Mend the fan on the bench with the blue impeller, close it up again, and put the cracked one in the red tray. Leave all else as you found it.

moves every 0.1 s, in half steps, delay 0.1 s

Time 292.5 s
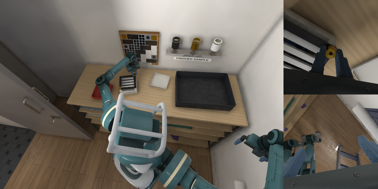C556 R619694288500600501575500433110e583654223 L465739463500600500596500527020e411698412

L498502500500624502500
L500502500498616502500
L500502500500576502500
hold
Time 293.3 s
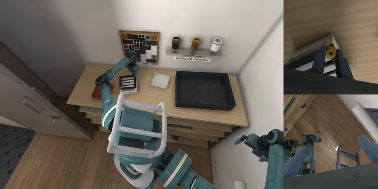C556 R619694288500600501574500433110e583654223 L465739463500600500581500441020e411697412

hold
L500500500
L500498500500500500500
L500498500500492500500
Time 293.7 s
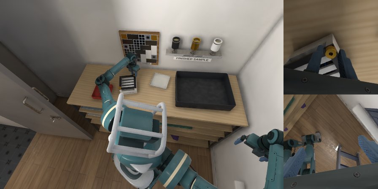C556 R619694288500600501575500433110e583654223 L465739463500600500581500442031e411698412

L500500502500452500500
L502500502500406500500
L502500500500382500500
L500500500500376500500e498494500
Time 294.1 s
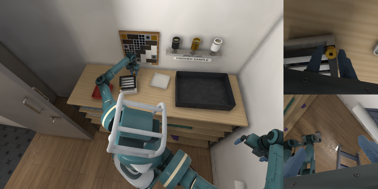C556 R619694288500600501575500433110e583654223 L465739463500600500598500482031e411698412

L500500500500376500500
L500498500502376500500
L500500500502376500500
L498500500500374500500
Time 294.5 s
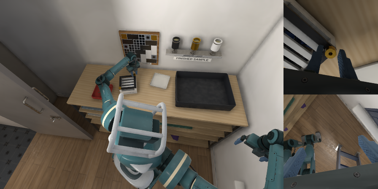C556 R619694288500600501575500433110e583654223 L465739463500600500576500564031e411697412

L500502500500376498500
L500500500500376498500
L500500500502376500500
L500500500500376500500
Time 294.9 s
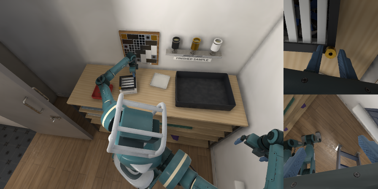C556 R619694288500600501575500433110e583654223 L465739463500600500498500600031e411698412

L502500500500376500500
L500500500500376500500
L500500500502376500500
L500500500502376500500
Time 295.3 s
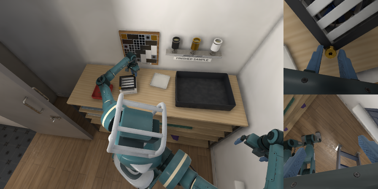C556 R619694288500600501575500433110e583654223 L465739463500600500421500562031e412699412

L500500500500376500500
L500502500500376500500
L500500500500376500500
L500500500500376500500
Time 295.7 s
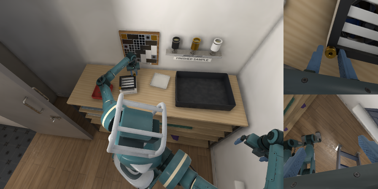C556 R619694288500600501575500433110e583654223 L465739463500600500402500478031e412700412

L500500500500376500500
L500500500502376500500
L500500500502376500500
L500500500500376500500
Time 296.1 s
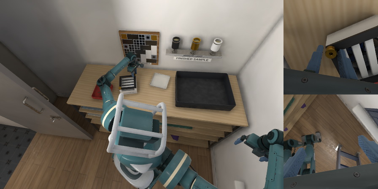C556 R619694288500600501575500433110e583654223 L465739463500600500455500411031e412701412

L500500500500374500500
L500500500500382500469
L500500500500426500500
L500500500500470500500
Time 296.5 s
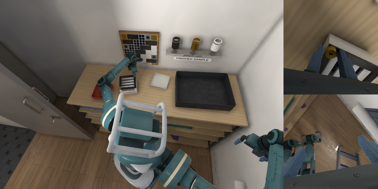C556 R619694288500600501575500433110e583654223 L465739463500600500536500407026e413702412

hold
L500500500500508500500
L500502500500550500500
L500502500500596500500
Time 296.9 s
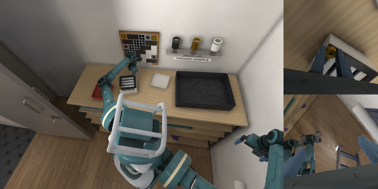C556 R619694288500600501575500433110e583654223 L465739463500600500537500407022e413702412

L500502500500620500500
L500502500500624500500
L500502500500624500500
L500502500500624500500
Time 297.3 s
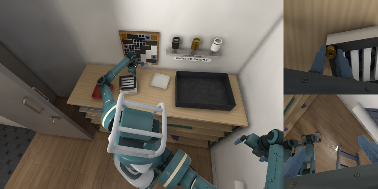C556 R619694288500600501575500433110e583654223 L465739463500600500456500410022e412701412

L500502500500624500500
L500502500498624500500
L500502500498624502500
L500502500500624502500
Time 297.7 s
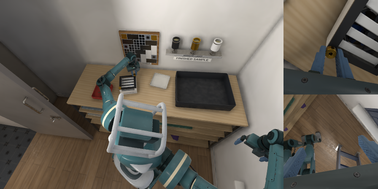C556 R619694288500600501575500433110e583654223 L465739463500600500403500477022e412701412

L500502500500626500500
L500502500500626500500e494488499
L500502500500624500500
L500502500500624500500
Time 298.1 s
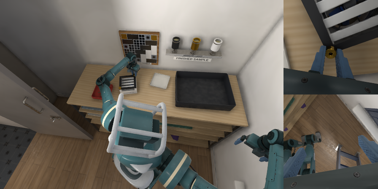C556 R619694288500600501575500433110e583654223 L465739463500600500421500562022e412699412

L500502500500624502500
L500502500500624502500
L500502500498624502500
L500502500498624500500
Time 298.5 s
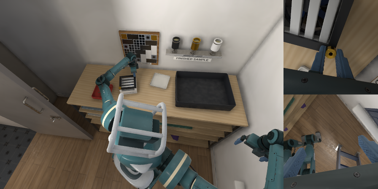C556 R619694288500600501575500433110e583654223 L465739463500600500498500600022e411698412

L500502500500624500500
L500502500500624500500
L500502500498626500500
L500502500498626500500
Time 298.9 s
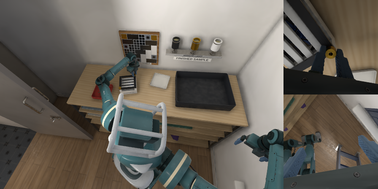C556 R619694288500600501575500433110e583654223 L465739463500600500576500565021e411698412

L500502500500624502500
L500502500500624502500
L500502500500624502500
L500502500498616500500
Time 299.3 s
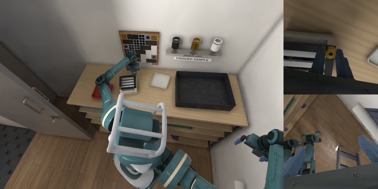C556 R619694288500600501575500433110e583654223 L465739463500600500598500482021e411697412

L500502500500576500500
L500502500500530500500
hold
hold
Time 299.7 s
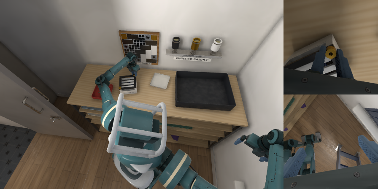C556 R619694288500600501575500433110e583654223 L465739463500600500581500441021e411697412

L500502500500500502510
hold
L500502500500500500500
hold
L500498500500492500500
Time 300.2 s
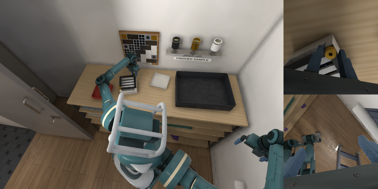C556 R619694288500600501575500433110e583654223 L465739463500600500581500441031e411697412

L500498502500450500500
L500498502500406500500
L500500500500382500500
L500500500500376500500
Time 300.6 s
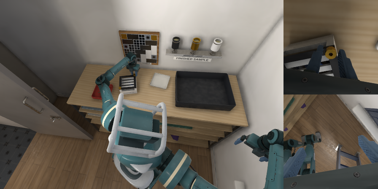C556 R619694288500600501575500433110e583654223 L465739463500600500596500471031e411698412

L500500500502376500500
L500498500502376500500
L502500500502376498500
L500500500500376498500
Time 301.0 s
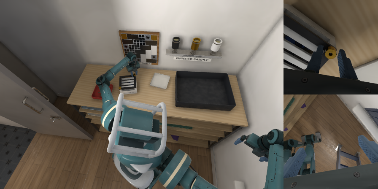C556 R619694288500600501575500433110e583654223 L465739463500600500583500555031e412698412

L500500500500376500500e496496497
L500500500500376500500
L500500500502374500500
L500500500500374500500
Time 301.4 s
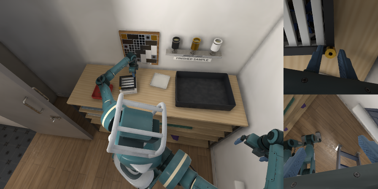C556 R619694288500600501575500433110e583654223 L465739463500600500510500599031e412698412

L500500500500376500500
L500500500502376500500
L500500500502376500500
L500500500500376498500
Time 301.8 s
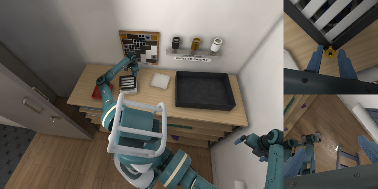C556 R619694288500600501575500433110e583654223 L465739463500600500429500570031e412699412

L500500500500376498500
L500502500500376500500
L500500500500376500500
L500500500500376500500
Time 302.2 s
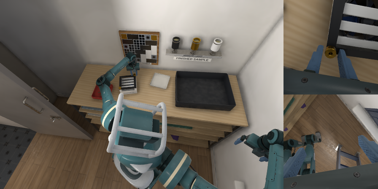C556 R619694288500600501575500433110e583654223 L465739463500600500401500489031e412700412

L500500500500376500500
L502500500500376500500
L500500500500376500500
L500500500500376500500
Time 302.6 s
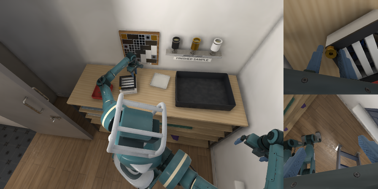C556 R619694288500600501575500433110e583654223 L465739463500600500445500416031e412701412

L500500500500376500500
L500500500500384500469
L500500500500424500500
hold
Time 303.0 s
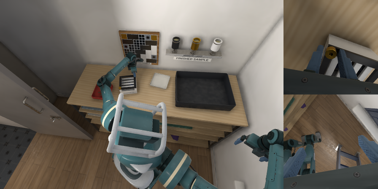C556 R619694288500600501575500433110e583654223 L465739463500600500528500404031e413702412

hold
L500500500500508500500
L500502500500550500500
L500502500500594500500
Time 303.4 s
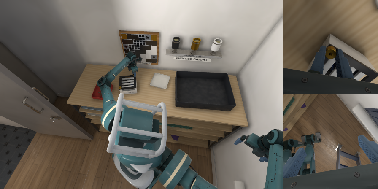C556 R619694288500600501575500433110e583654223 L465739463500600500539500408022e413702412

L500502500500618500500
L500502500500624502500
L500502500500626502500
L500502500500624500500
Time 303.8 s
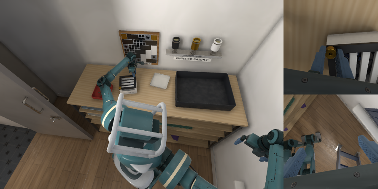C556 R619694288500600501575500433110e583654223 L465739463500600500465500406022e412701412

L500502502500624500500
L500502502500624500500
L500502502500624500500
L500502502500624502500
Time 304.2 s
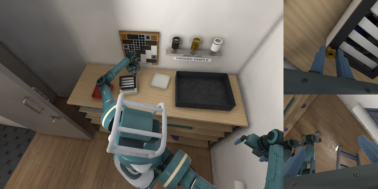C556 R619694288500600501575500433110e583654223 L465739463500600500405500467022e412701412

L500502502500624502500
L500502502498624502500
L500502502500624502500
L500502502500624500500
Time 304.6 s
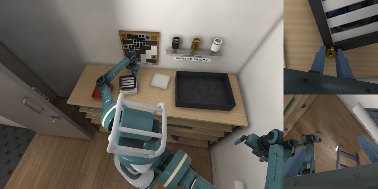C556 R619694288500600501575500433110e583654223 L465739463500600500415500553022e412700412

L502502502500624500500
L502502500500626500500
L502502500500626500500
L502502500500624500500
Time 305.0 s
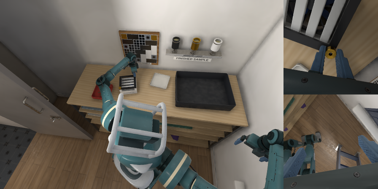C556 R619694288500600501575500433110e583654223 L465739463500600500487500599022e412699412

L500502500500624500500
L500502500498624502500
L500502500498624502500
L502502500500626502500
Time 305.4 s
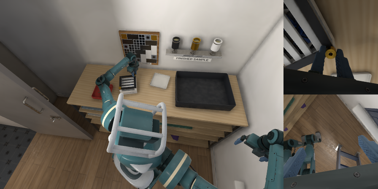C556 R619694288500600501575500433110e583654223 L465739463500600500569500573022e411699412

L500502500500626500500
L500502500498624500500
L500502500498624502500e498490500
L500502500500616502500
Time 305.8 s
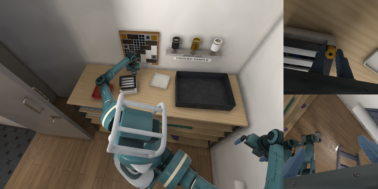C556 R619694288500600501575500433110e583654223 L465739463500600500600500492022e411698412

L500502500500576500500
hold
hold
hold
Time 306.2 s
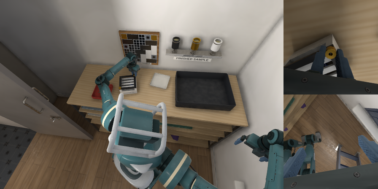C556 R619694288500600501575500433110e583654223 L465739463500600500581500441022e411697412

L500502500500500500510
L500502500500500500509
hold
hold
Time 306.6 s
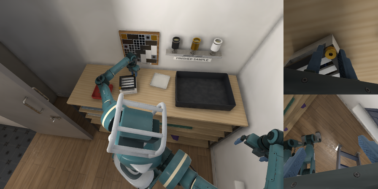C556 R619694288500600501575500433110e583654223 L465740463500600500580500441031e411697412

L500498500500472500500
L500498500500426500500
L500498500500390500500
L500500500500378500500
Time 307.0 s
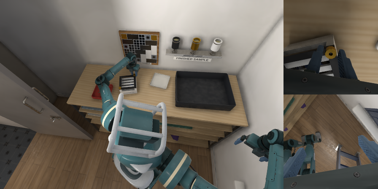C556 R619694288500600501575500433110e583654223 L465739463500600500596500471031e411697412

L500500500500376500500
L500500500500376500500
L500500500500376500500
L500500500502376500500
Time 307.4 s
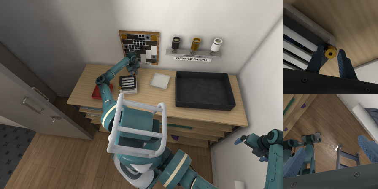C556 R619694288500600501575500433110e583654223 L465739463500600500583500555031e411698412

L500500500502376500500
L500500500500376500500
L500500500500376498500
L500500500500376500500
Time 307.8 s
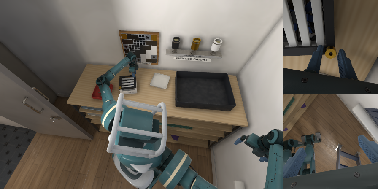C556 R619694288500600501575500433110e583654223 L465739463500600500510500599031e412699412

L500500500500376500500
L500500500502376500500
L500500500502376500500
L500500500500376500500
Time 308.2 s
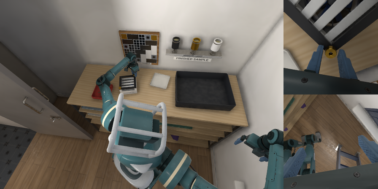C556 R619694288500600501575500433110e583654223 L465739463500600500429500571031e412699412

L500500500500376500500
L500500500500376500500
L500500500502376500500
L500500500502376500500e500500500
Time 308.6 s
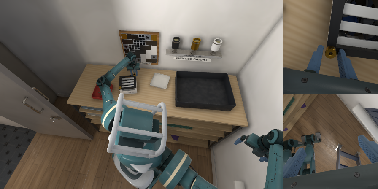C556 R619694288500600501575500433110e583654223 L465739463500600500400500490031e412700412

L500500500500376500500
L500500500500376498500
L500502500500374500500
L500500500502376500500
